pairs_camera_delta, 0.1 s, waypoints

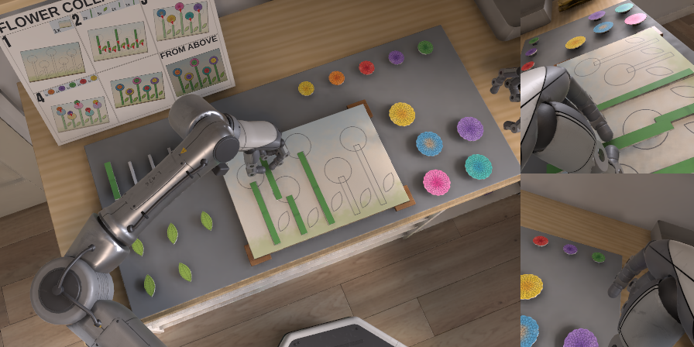R 471 -130 1022, -27 35 90, -16 -94 31, 40, tips 13 12 129, 16 89 130, 7 47 80, -11 44 72. L 15 -10 1085, 11 55 83, -91 39 -14, 0, tips 18 -38 123, 19 -61 124, 7 -47 75, -11 -45 67. Base. Camera 1089, 0 -31 -95

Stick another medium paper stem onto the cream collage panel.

R: position x=-1 y=+0 z=-1 rotation rx=+0.4 ry=+0.5 rz=-0.5 grip=+1 thumb thumb_x=+0 thumb_y=-1 thumb_z=+0 index index_x=-1 index_y=+0 index_z=+0 middle middle_x=+0 middle_y=+0 middle_z=+0 ring ring_x=+0 ring_y=+0 ring_z=+0 | L: position x=+105 y=-1 z=+0 rotation rx=+0.2 ry=+0.2 rz=-0.1 thumb thumb_x=+0 thumb_y=-3 thumb_z=-1 index index_x=+0 index_y=+3 index_z=-1 middle middle_x=+0 middle_y=+0 middle_z=+0 ring ring_x=+0 ring_y=+0 ring_z=-1 | base forward=+0 left=+0 turn_left=+0.0
